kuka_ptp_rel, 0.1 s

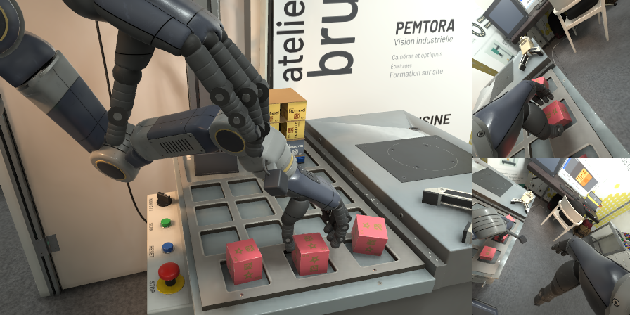R joints -83 78 47 113 -79 -100 -20, 398 -24 1040, 0 0 -100, 100 0 0, 96, tips 15 -12 123, 21 106 124, 4 106 125, -13 107 122, -28 104 102. L joints 33 34 -59 93 6 -81 39, 553 167 769, 0 0 -100, -98 -18 0, 58, tips 15 -10 124, 21 -83 125, 4 -83 125, -12 -83 122, -28 -84 109. Torso joints 495. Base. Camera 458 -308 1157, -5 89 -44, 100 4 -2

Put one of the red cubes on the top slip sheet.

L: PTP_REL {A1 0.05, A2 -0.34, A3 -0.10, A4 -0.42, A5 -0.20, A6 0.58, A7 -0.03}
L: GRIP(50.5)
L: SET_index({index_x 0.0, index_y 1.8, index_z 0.0})
L: SET_middle({middle_x 0.0, middle_y 1.7, middle_z 0.0})
L: SET_ring({ring_x 0.0, ring_y 2.9, ring_z 0.0})
L: SET_little({little_x 0.0, little_y 3.2, little_z 0.0})
